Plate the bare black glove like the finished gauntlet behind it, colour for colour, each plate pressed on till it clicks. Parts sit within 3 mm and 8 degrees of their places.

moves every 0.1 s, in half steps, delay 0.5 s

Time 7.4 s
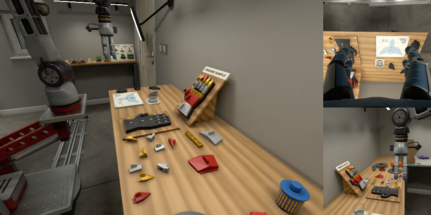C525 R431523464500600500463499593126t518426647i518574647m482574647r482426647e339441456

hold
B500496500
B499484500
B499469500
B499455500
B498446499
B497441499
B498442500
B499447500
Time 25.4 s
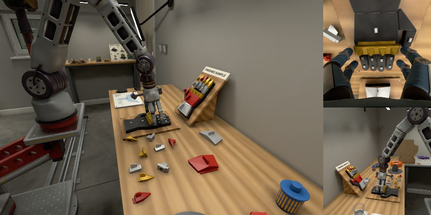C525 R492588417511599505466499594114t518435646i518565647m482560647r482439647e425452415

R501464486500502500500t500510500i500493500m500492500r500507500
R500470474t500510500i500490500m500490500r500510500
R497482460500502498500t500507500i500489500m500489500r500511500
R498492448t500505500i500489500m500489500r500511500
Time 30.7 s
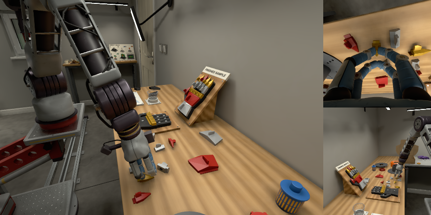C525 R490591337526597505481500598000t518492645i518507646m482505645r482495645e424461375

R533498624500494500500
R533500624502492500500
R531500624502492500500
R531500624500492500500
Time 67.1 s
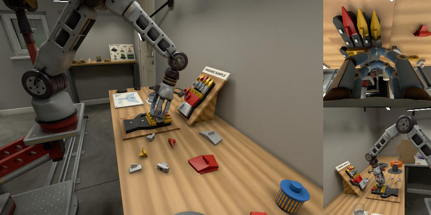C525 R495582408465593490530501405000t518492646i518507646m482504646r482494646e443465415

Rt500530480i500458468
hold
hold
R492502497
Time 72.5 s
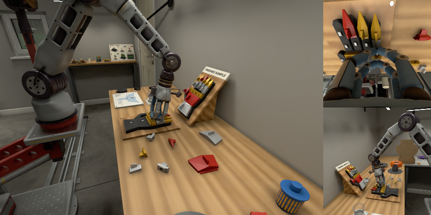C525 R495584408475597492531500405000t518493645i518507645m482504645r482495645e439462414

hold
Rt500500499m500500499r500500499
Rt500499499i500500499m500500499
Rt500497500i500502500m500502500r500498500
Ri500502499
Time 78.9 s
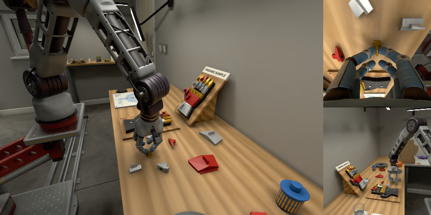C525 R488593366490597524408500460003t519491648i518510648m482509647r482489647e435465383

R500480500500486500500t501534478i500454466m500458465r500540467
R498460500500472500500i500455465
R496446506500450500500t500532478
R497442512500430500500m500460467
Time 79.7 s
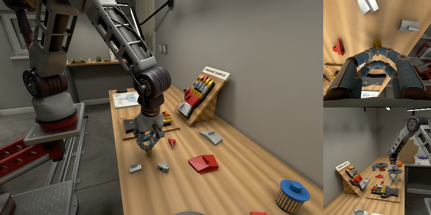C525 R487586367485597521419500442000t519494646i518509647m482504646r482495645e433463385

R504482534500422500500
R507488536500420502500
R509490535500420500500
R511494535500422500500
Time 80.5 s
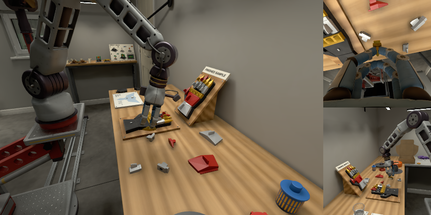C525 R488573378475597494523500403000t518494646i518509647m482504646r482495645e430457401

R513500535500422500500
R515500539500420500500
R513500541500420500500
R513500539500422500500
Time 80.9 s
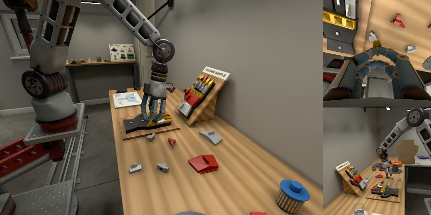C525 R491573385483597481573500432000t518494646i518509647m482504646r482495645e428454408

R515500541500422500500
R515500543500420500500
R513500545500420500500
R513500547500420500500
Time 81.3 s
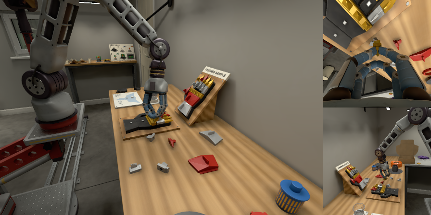C525 R494573393496597474599500484000t518494646i518509647m482504646r482495645e424452413

R514500549500422500500
R514500551500422500500
R512502553500420500500
R512500555500420500500
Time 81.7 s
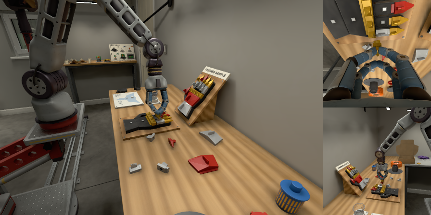C525 R498573402511596476591500541000t518494646i518509647m482504646r482495645e420450416

R512500559500420500500t501531479i499455465
R510502561500420502500i499455465
R508512560500422500500i499455465
R508524554500426500500i499455465
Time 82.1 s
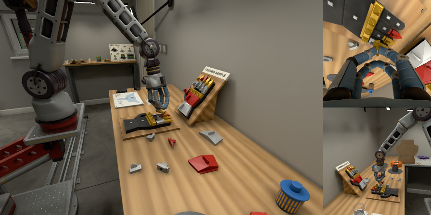C525 R501573413522596486553500585000t518494646i518509647m482504646r482495645e417449418

R505532536500444500500i499455465
R501534518500462500500i499455465
R498524506500480500500i499455465
R500510502i499455465
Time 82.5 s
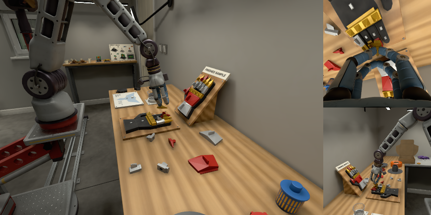C525 R503574427526597500498500600000t519494646i518509647m482504646r482495645e418449420

Ri499455465
R500502500i499455465
Ri499455465
hold
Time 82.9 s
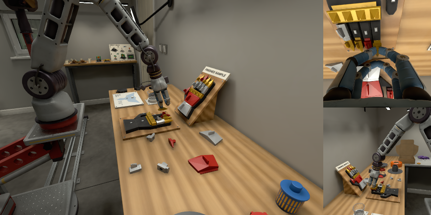C525 R504580432525597508468500595000t519494646i518509647m482504646r482495645e423452420

hold
R498504496506498500500
R498508494510496499500
R500510494
R500510498
R500512500
R498512500
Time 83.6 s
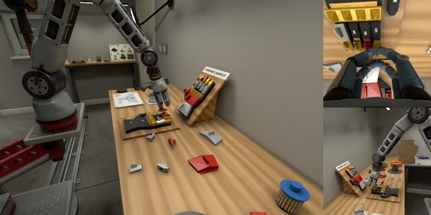C525 R504581432525596509468500595000t519494646i518509647m482504646r482495645e423452420

R498510500
R500508500
R502510500
R500510500
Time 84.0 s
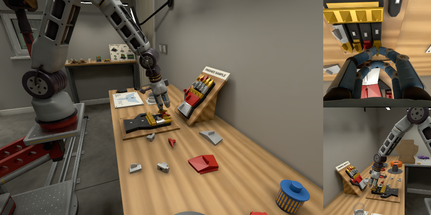C525 R503583431525596513466496594000t519494646i518509647m482504646r482495645e425453419

hold
R498504500
hold
hold
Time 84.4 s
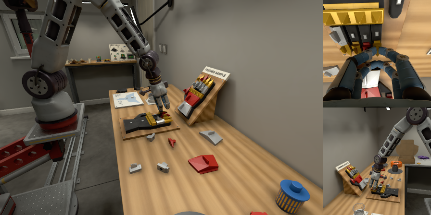C525 R503585431525596513466496594000t519494646i518509647m482504646r482495645e427453419

R500512500
R500520500
R500526500
R500530500
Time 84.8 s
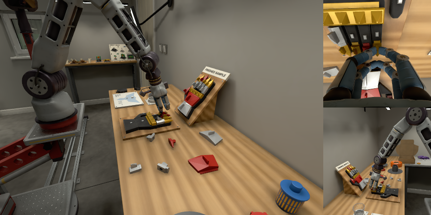C525 R503586431525596513466496594000t519494646i518509647m482504646r482495645e427454419

R500532500
hold
R498532502
hold
hold
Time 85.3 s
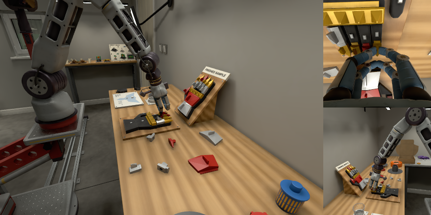C525 R504586431525596513466496594000t519494646i518509646m482504646r482495645e428454419

R498524500500498498500
R498514500
R498506500
R496500500
R496498500
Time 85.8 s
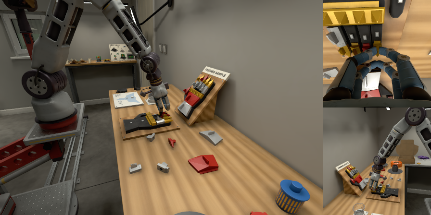C525 R504586431524596513467495594000t519495646i518510646m482504646r482495645e428454419

R498496500
hold
R498494500
hold
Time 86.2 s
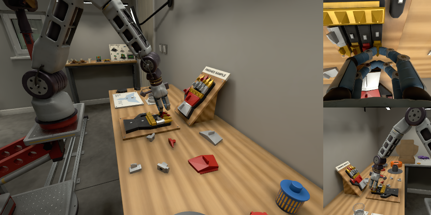C525 R504586431524596514466495594000t519495646i518510646m482504646r482495645e427454419

hold
Rt500525485i500463477m500467477r500531479
Rt500509496i500486494m500488494r500512494
Rt500499500i500499500m500500501r500501500
Ri500500499m500501500r500500499
Rt500500499i500500499r500500499
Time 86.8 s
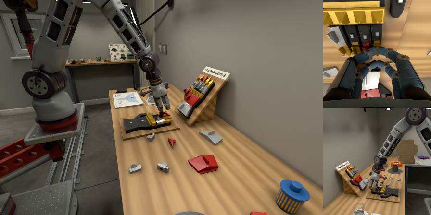C525 R504586431525596513466496594000t519494646i518509647m482504646r482495645e427454419

Rt500500499i500500499m500500499r500500499
Rt500498499i500502499m500502499r500498500
Rt500496499i500504499m500506499r500496500
Rt500496500i500504500m500506500r500496501
Ri500502501r500496501
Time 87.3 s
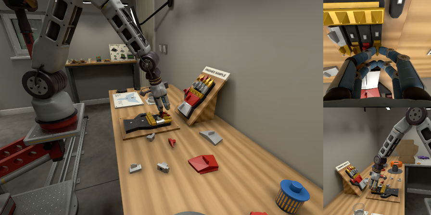C525 R503585431525596513466496594004t519491647i518511647m482507647r482493645e427453419

R500498500t500497501m500504501r500496501
R500480498500504500500t500494501i500504500m500506501r500493501
R502462494500510500500t500492500i500506499m500509500r500491500
R506462475500520500500m500507500
R513476455498534500500
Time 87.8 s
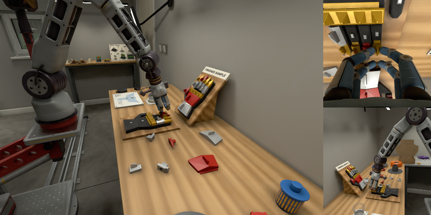C525 R503585431525596513466496594012t519487646i518515646m482512646r482489646e426453419

R519488430498552500500i500502500
R522494414498566500500
R523500406498576500500
R521500408498580502500
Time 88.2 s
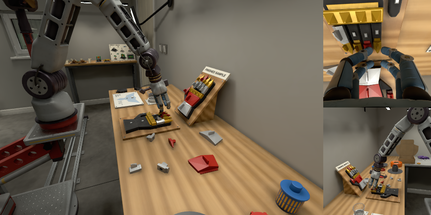C525 R504580430526596512471496595023t519480647i518519646m482519646r482481647e422451418

R522500410498582502500
R520500410498582502500
R517500408498582500500
R517504408498580502500
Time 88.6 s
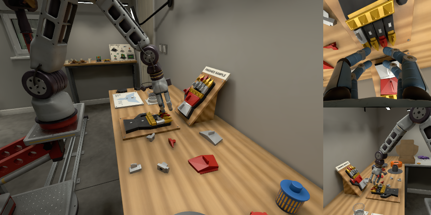C525 R508578414527596500511497599027t519479646i518521646m482521647r482479646e423452414

R516512419498570502500
R513524433498556500500
R507532459500540500500
R503536482500524500500
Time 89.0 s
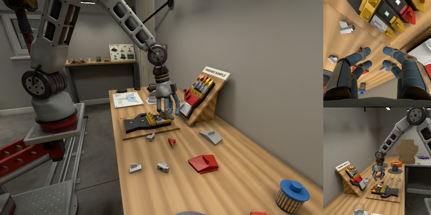C525 R512578394521597484565498576027t519479646i518522646m482521647r482479646e429455410

R500524496500512500500
R500510500
hold
hold
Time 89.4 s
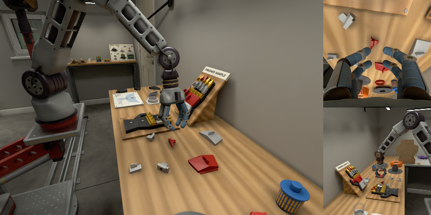C525 R514581378510597476592500538027t519479646i518522646m482521647r482478646e437461405

hold
R504516502500502500500
R506532502
R506534502500502500500
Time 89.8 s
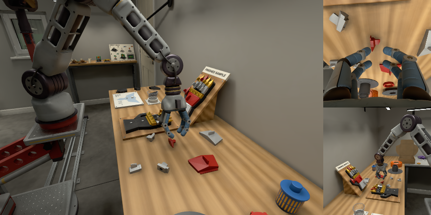C525 R515585377508597476595500531027t519479646i518522646m482521647r482478646e439463404

R502520500
R500512500
R498506500
R492504499
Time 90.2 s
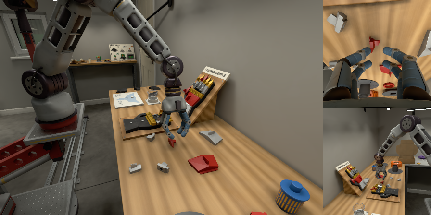C525 R515589377508597476595500530027t519479646i518522646m482521647r482479646e442464404

R486504497
R484506495
R486506495t500499501
R486504495
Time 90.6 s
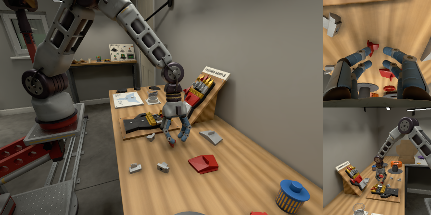C525 R515592377508597475596500529027t519479646i518522646m482521647r482479646e443466404

R484502495
R481502493
R481500493
R486500497
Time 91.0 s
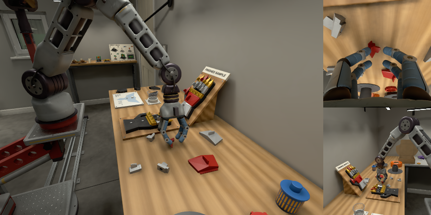C525 R512593376508597475596500529027t519478646i518522646m482521647r482478646e442465403

R494500498
hold
hold
hold
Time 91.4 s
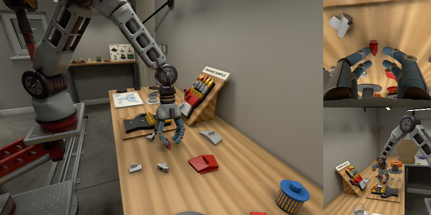C525 R508593375508597475596500529028t519478647i518522646m482521647r482478646e440464403

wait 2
Rt500505499i500497500m500497500r500503500
R500500500500502500500t500506499i500496500m500495500r500504500
Rt500506500i500496500r500504500
Rt500504500i500496500m500495500r500504500
Rt500504500i500496500m500495500r500504500
Rt500505500i500496500m500495500r500504500
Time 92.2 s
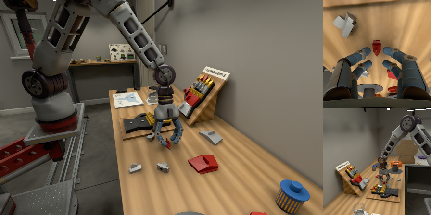C525 R508593375508597475596500529026t519479647i518521646m482521647r482479646e440463402

Ri500496500m500495500r500505500
Rt500505500i500496500m500495500r500505500
Rt500505500i500496500m500495500r500505500
Rt500505500i500496500m500495500r500505500
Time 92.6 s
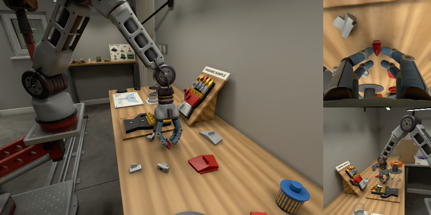C525 R508593375508597475596500528014t519486646i518516646m482515647r482484646e440463403

Rt499500500i500501500m500495500r500505500
Rt500499500r500505500
R500496500t500508496i500488495m500490495r500510495
R500478500500494500500t500521489i500471485m500473483r500526484
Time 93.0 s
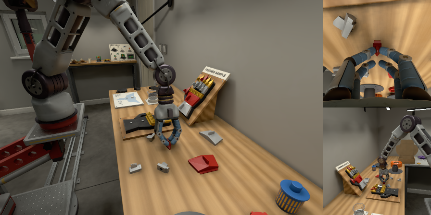C525 R508593375508597475596500528004t519492647i518512646m482509647r482489646e440463403

R498454504500486500500t500530480i500459472m500461469r500538470
R493432517500470500500t500531479i500458469m500460467r500540468
R487422535498456500500r500539469
R474432560498442500500
